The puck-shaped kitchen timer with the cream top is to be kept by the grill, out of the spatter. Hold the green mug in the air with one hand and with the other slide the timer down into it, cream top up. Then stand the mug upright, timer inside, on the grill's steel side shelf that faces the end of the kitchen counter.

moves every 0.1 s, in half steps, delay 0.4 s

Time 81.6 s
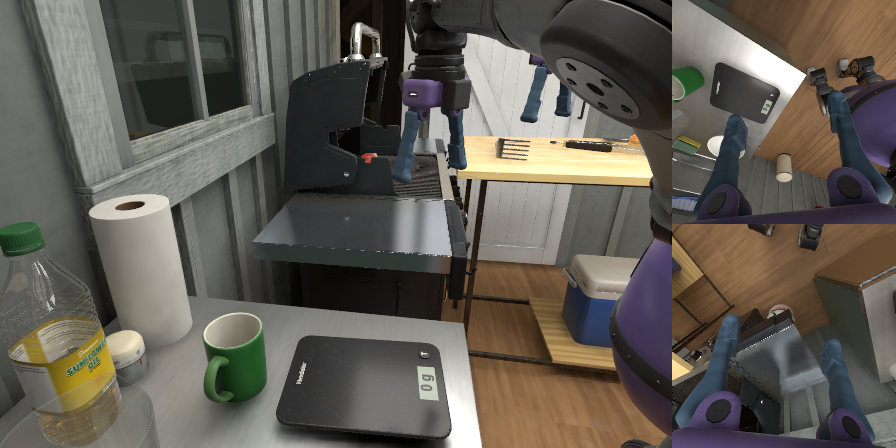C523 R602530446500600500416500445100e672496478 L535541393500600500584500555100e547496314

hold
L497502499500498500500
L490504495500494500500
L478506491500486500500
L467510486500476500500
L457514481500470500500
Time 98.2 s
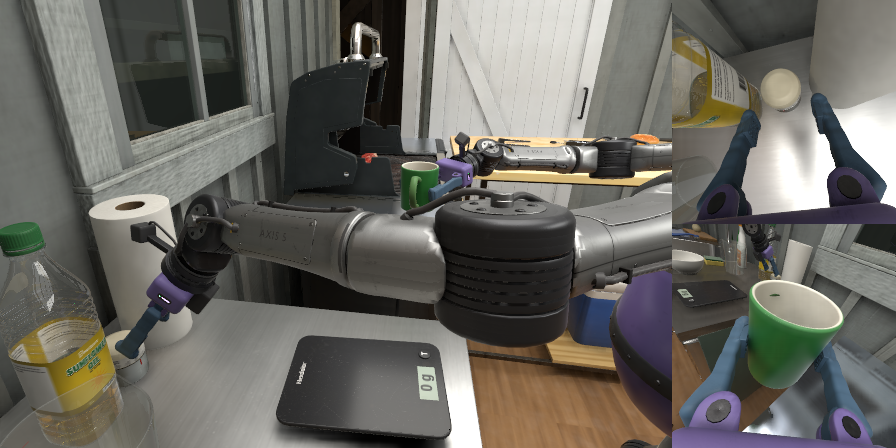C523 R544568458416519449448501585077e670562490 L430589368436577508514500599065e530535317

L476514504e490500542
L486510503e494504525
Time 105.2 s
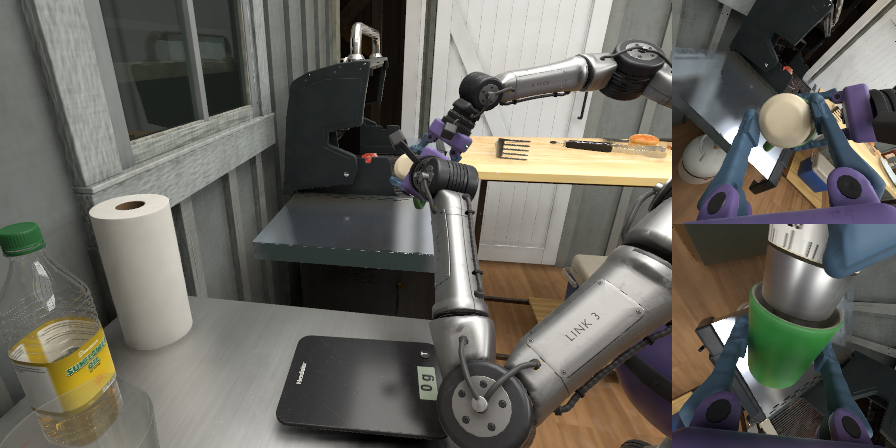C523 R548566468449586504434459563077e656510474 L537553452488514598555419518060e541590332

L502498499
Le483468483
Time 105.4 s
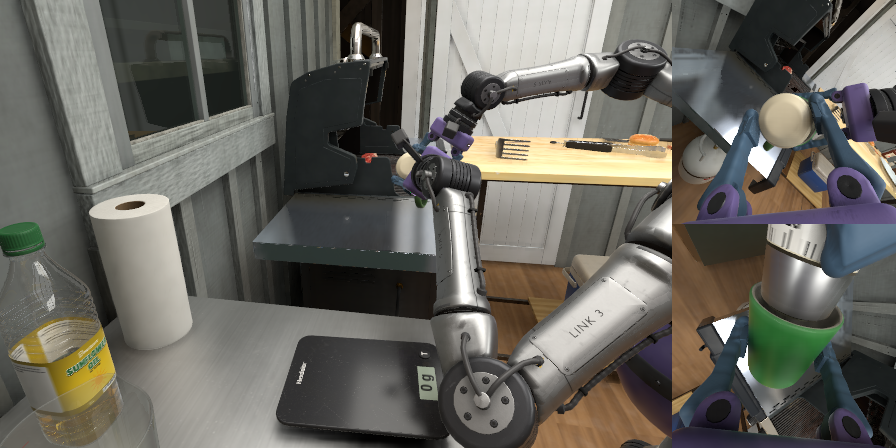C523 R549565468449586504435458563077e656510473 L538553452488514598556419518060e540589331

Le469436467
Le470426464
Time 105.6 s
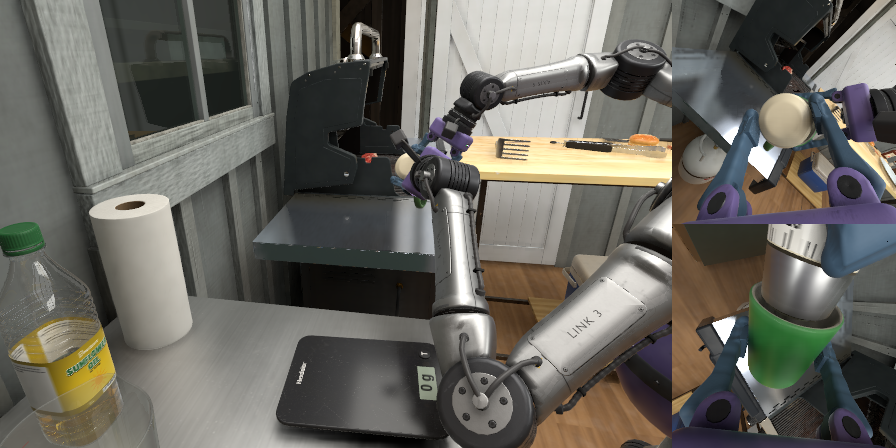C523 R549565468449586504435458563077e656510474 L538553452488514598556419518060e540589331

Le475426471
Le478430476
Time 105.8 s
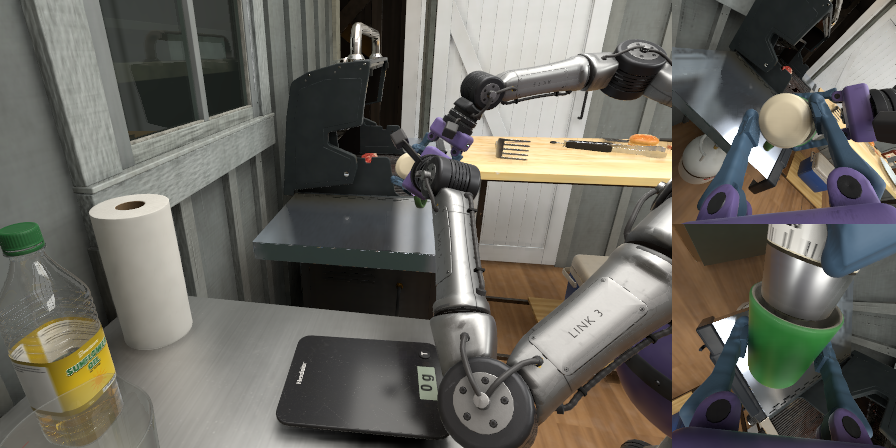C523 R549565468449586504435458563077e656510474 L538553452488514598556419518060e540589331

Le482434481
Le486440486
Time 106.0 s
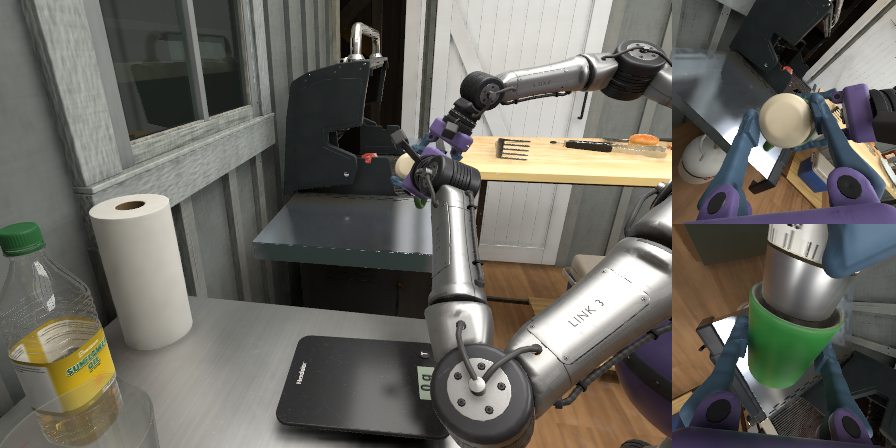C523 R549565468449586504435458563077e656510474 L538553452488514598556419518060e537582327

Le490450489
hold
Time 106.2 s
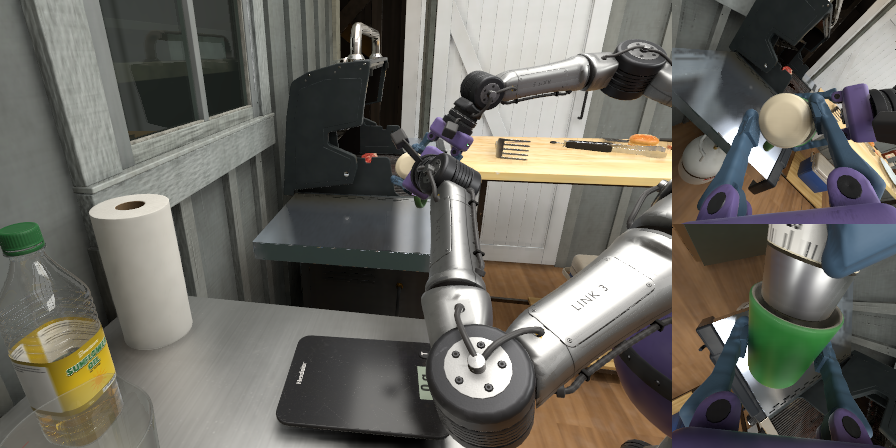C523 R549565468449586504435458563077e656510474 L538553452488514598556419518060e534574324

hold
hold
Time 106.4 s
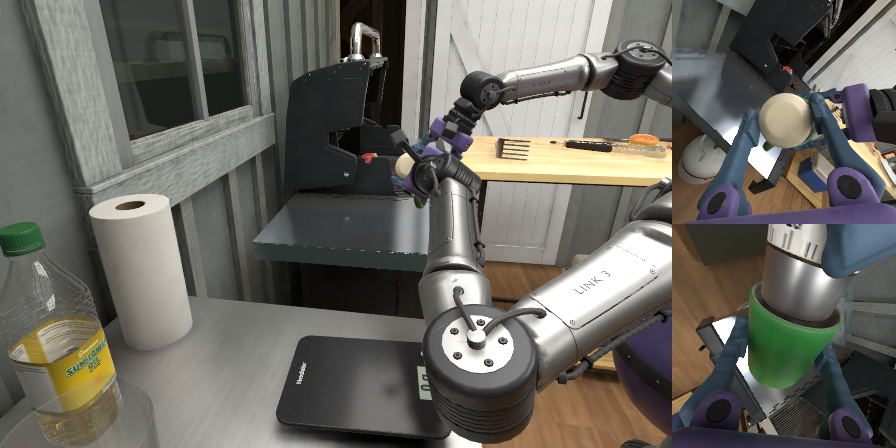C523 R549565468449586504435458563077e656510474 L538553452488514598556419518060e532567321

L503500503502500499516
L505502507503502497500
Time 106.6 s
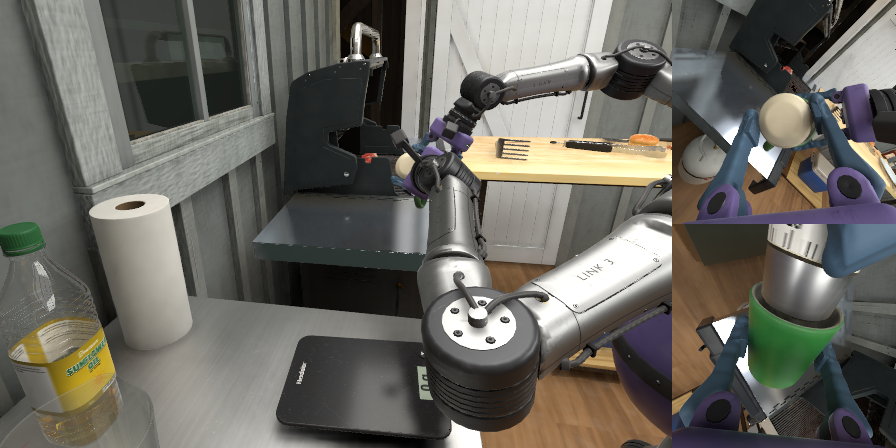C523 R549565468449586504435458563077e656510474 L538553452488514598556419518060e531561320

L509506512
L512510517502500499500
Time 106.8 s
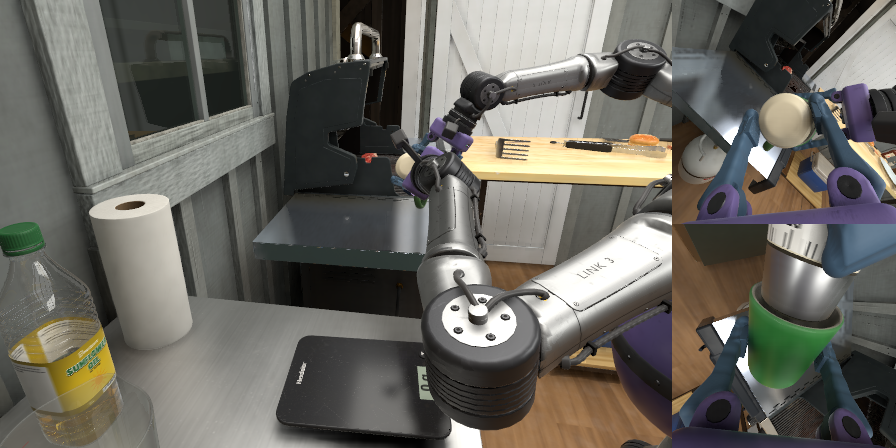C523 R549565468449586504435458563077e656510474 L538553452488514598556419518060e531560320

L511512519
L510510516
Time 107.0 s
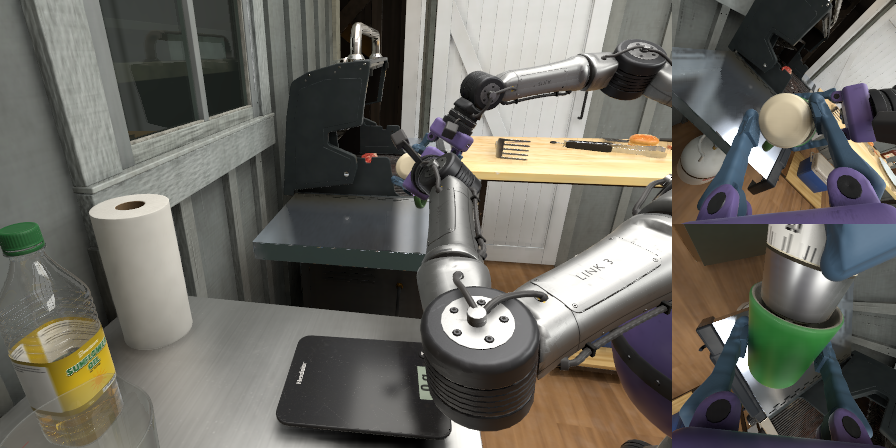C523 R549565468449586504435458563077e656510474 L538553452489513598555418517061e531561320

L507506508
hold
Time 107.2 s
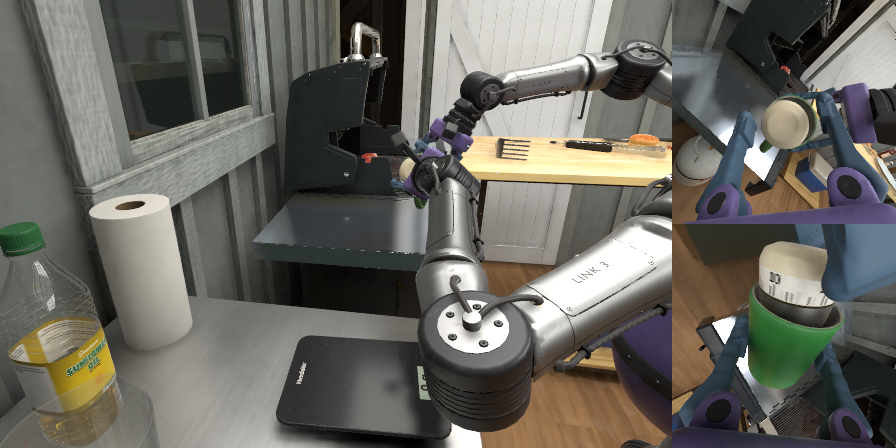C523 R549565468449586504434458563077e656510473 L539553454490513599555418516076e531563322

hold
hold
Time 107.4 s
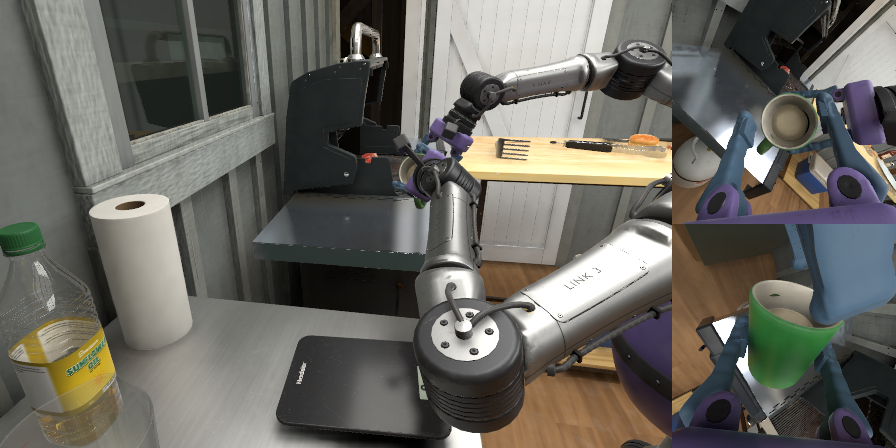C523 R549565468449586504435458563077e656510473 L540555456489512599555418516076e531567325

L495496491
L489488481
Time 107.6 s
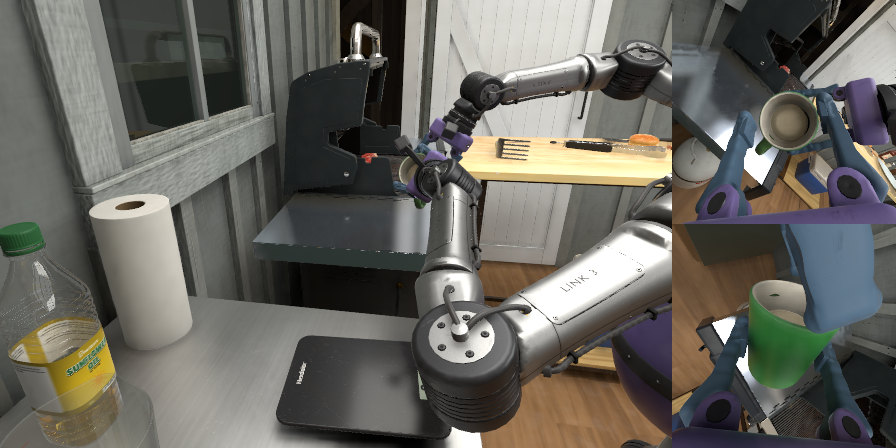C523 R549565468449586504435458563077e656510474 L541555457489512599555418516076e531569326

R501498502497500503500 L479476465
R498502507492502507500 L472466453
R497510516485504512500 L472448451
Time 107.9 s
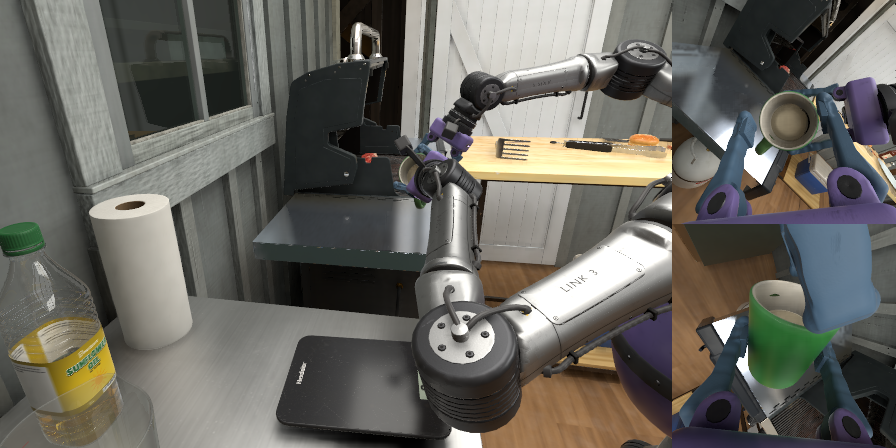C523 R549565468449586504435458563077e656510474 L541555457489512599555418516076e531569326

R497514520480506516500 L473432455
R496518525475506520500 L477422459
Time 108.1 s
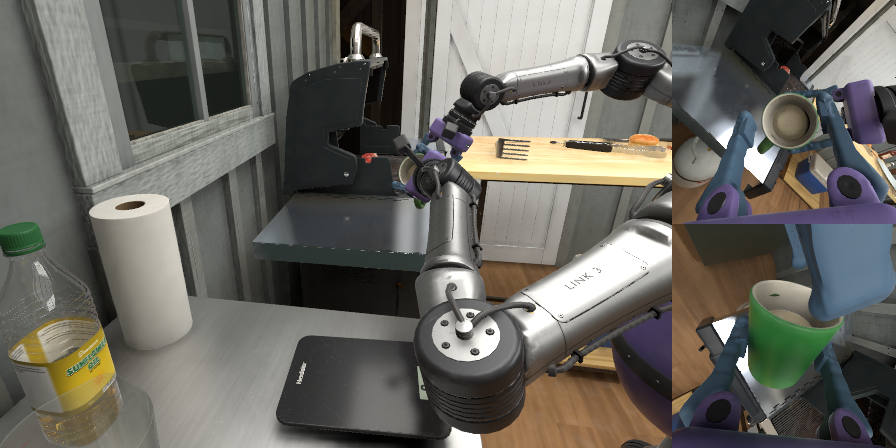C523 R549565468449586504435458563077e656510474 L540554455489512599555418516076e531566324

R495520527473506520500 L480418463
R493520528471506521500 L481426466
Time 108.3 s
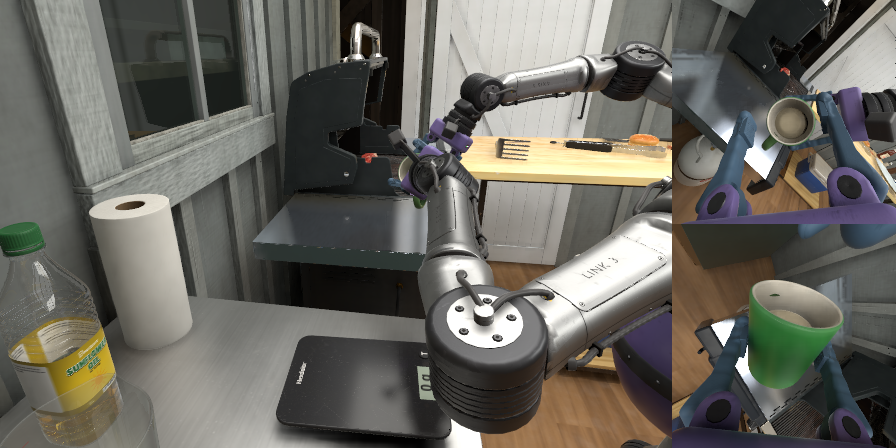C523 R548566469447585501436459565077e657511475 L536550449489512599555418516076e532556317

R492518526472506523500 L483438472
R493518528472508523500 L487454481
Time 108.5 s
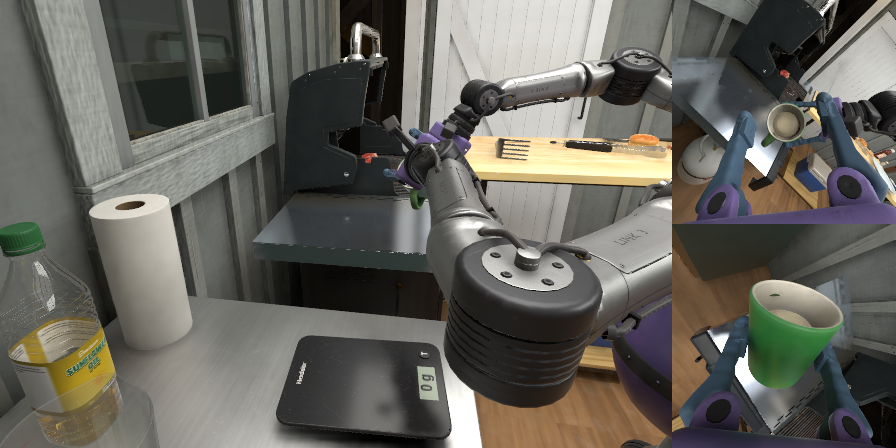C523 R548568471442581496440460569077e659514479 L533543444489512599555418516076e534538310

R496520529473508520500 L491470488
R494520530473506520500
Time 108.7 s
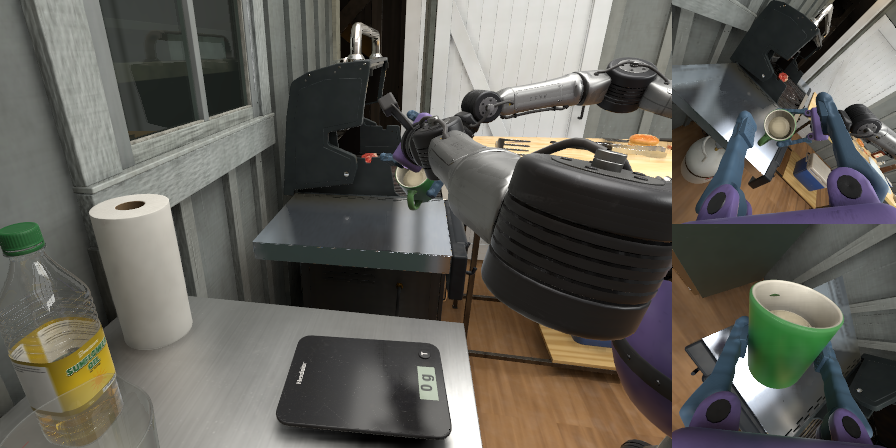C523 R547570474436576489444464575077e662520484 L531534440489512599555418516076e539523306

R493518528472506523500 L499498498
R493518528472506523500
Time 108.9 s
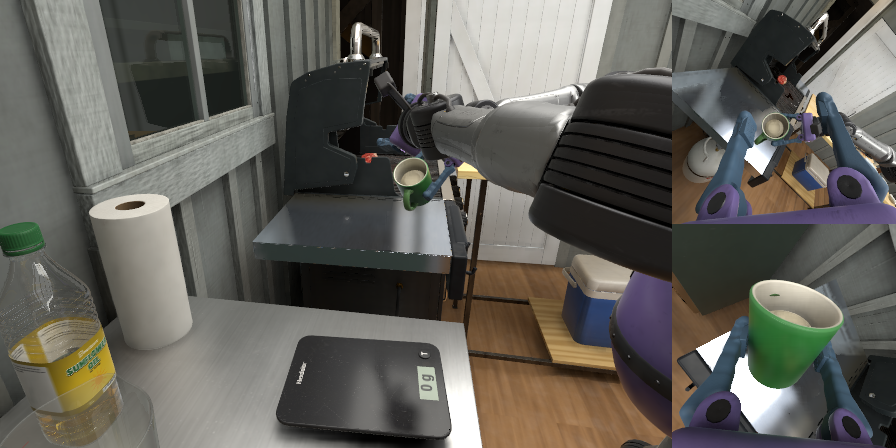C523 R546573477429569483449468580077e665526488 L529527437489512599555418516076e544513303

R493520528473506520500
R494520530473508520500
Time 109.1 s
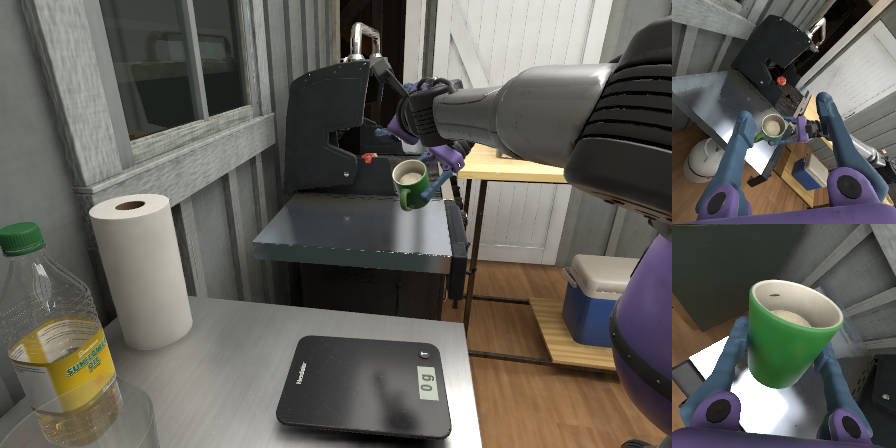C523 R545575481424561478454473585077e667534491 L528524436489512599555418516076e547509302

R495520527472508523500
R495526527474508522500
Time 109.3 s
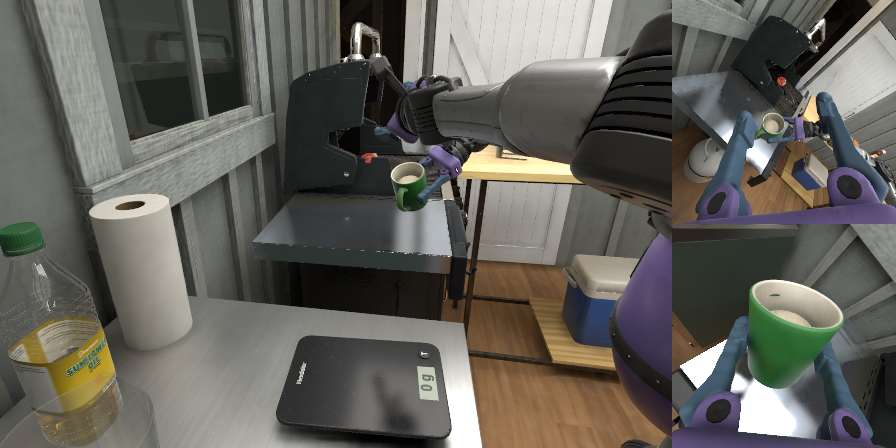C523 R544577484418551474458478588077e669543493 L528523435489512599555418516076e547508302

R494536525477506519500
R497552516485504512500
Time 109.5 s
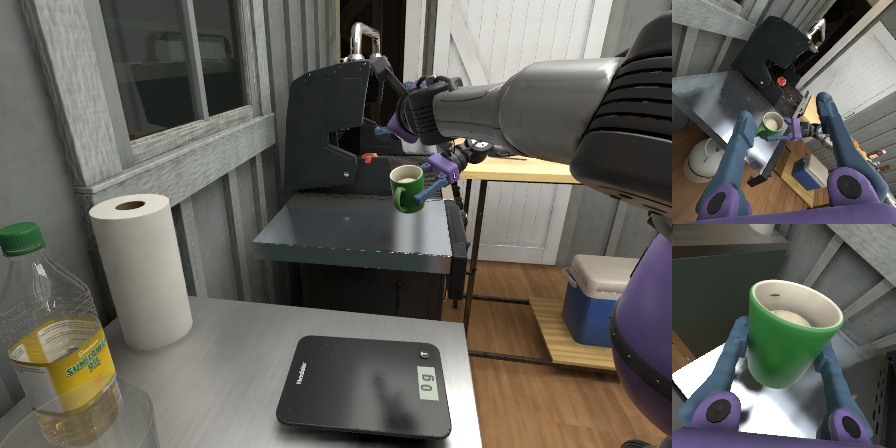C523 R543580487414542471461485591077e670552492 L528523435489512599555418516076e547509302

R499562504493502505500
R499550498
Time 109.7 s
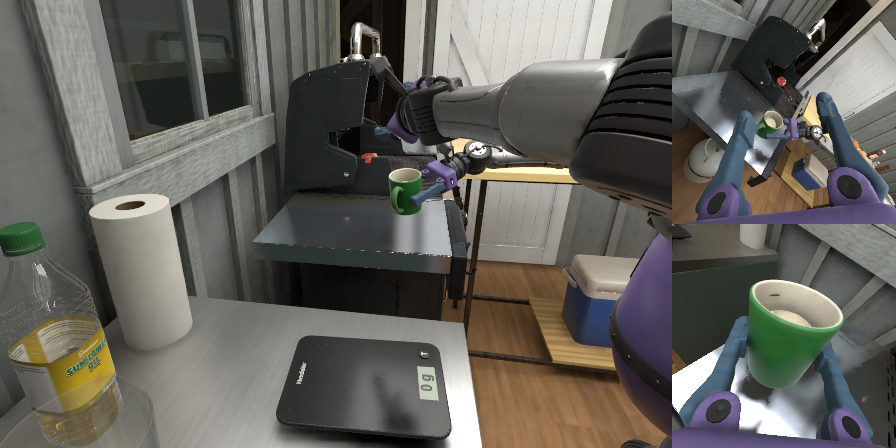C523 R543582491410531469465492593077e671561491 L528523435489512599555418516076e547509302

R499534498
R500520500
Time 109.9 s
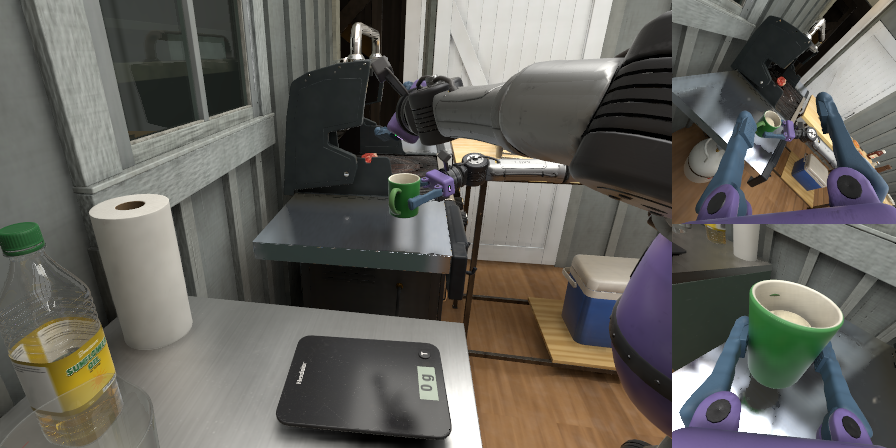C523 R542586494407522469468498595077e670569487 L528523435489512599555418516076e547509302

R502512499
R501504497
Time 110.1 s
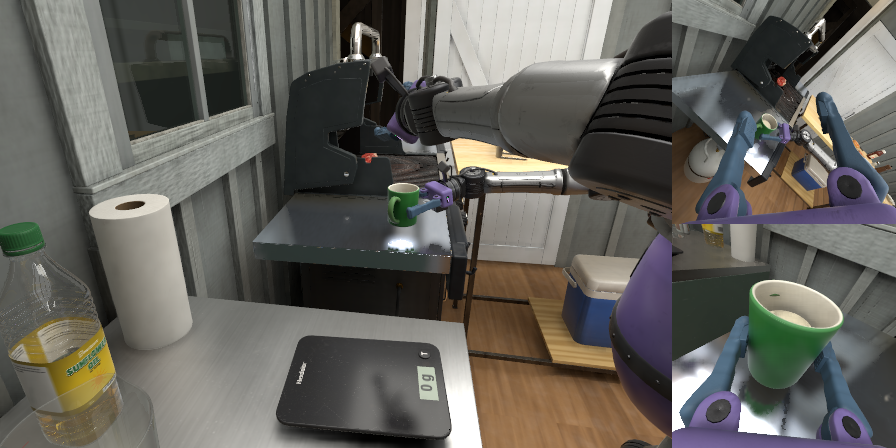C523 R542594495407519469469500595077e668574484 L528523435489512599555418516076e547509302

hold
hold
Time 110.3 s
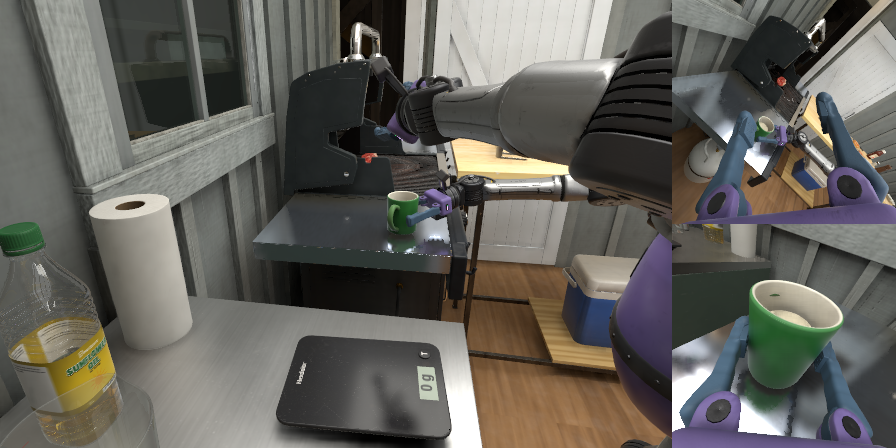C523 R542598494407519469469500595077e667576482 L528523435489512599555418516076e547509302

R500502500500500500523
hold
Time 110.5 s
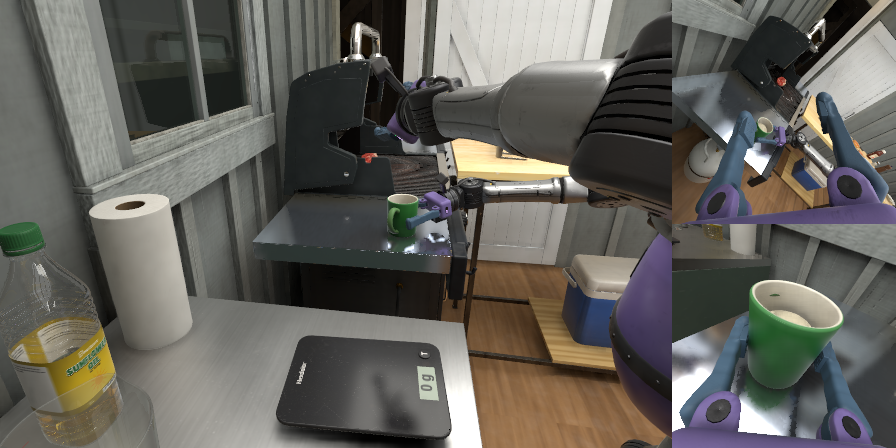C523 R542600495407519469469500595077e667576481 L528523435489512599555418516076e547509302

hold
hold
hold
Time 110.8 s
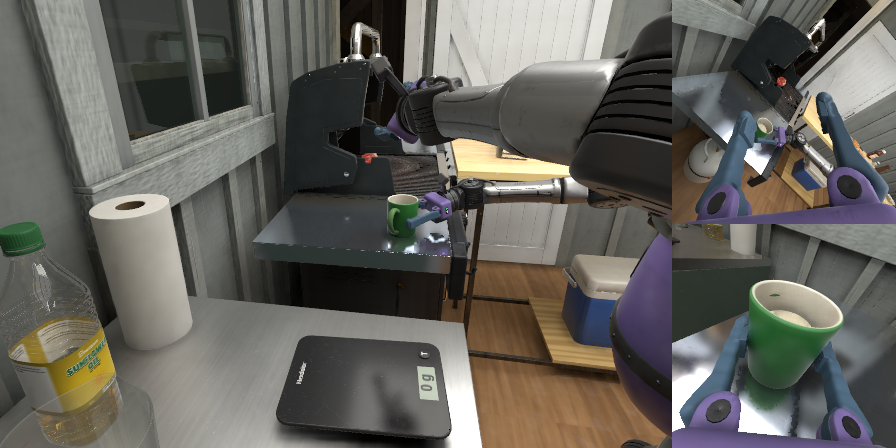C523 R542600494407519469469500595077e667577481 L528523435489512599555418516076e547509302

hold
R507498502
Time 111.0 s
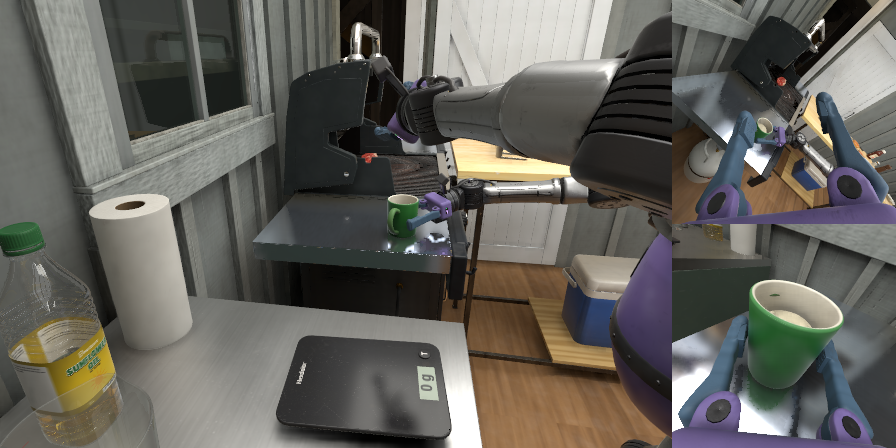C523 R542600494407519469469500595093e667577481 L528523435489512599555418516076e547509302

R517496505
R536492512
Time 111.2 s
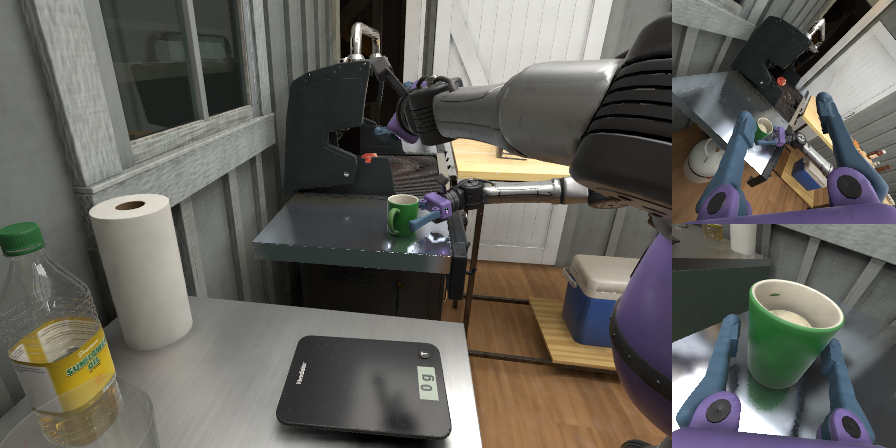C523 R542600494407519469469500595100e667577481 L528523435489512599555418516076e547509302

R558486519
R573474525
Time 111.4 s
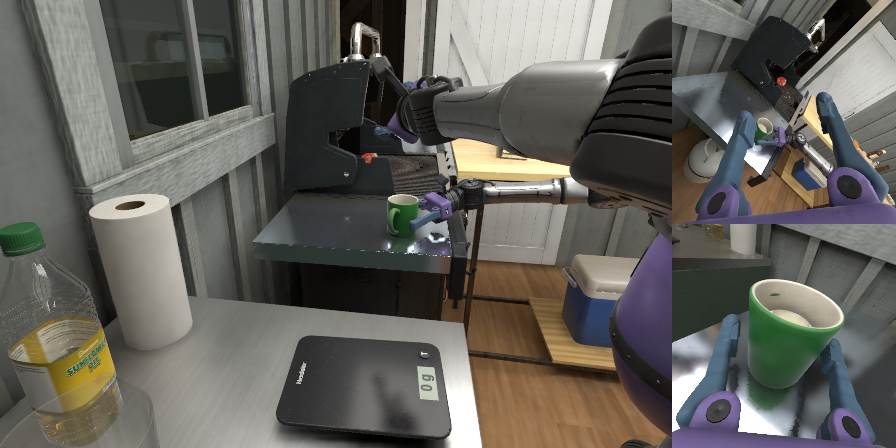C523 R542600494407519469469500595100e667577481 L528523435489512599555418516076e547509302

R579458525
R575446524
